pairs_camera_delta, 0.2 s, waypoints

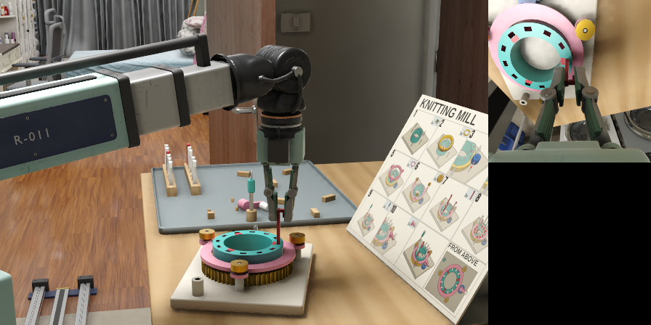R 59 77 1154, 1 97 25, 99 3 -15, 12. Base. Camera 479, -1 -97 -24

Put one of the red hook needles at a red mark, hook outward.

position x=+0 y=+7 z=+2 grip=-11 | base forward=+0 left=+0 turn_left=+0.0
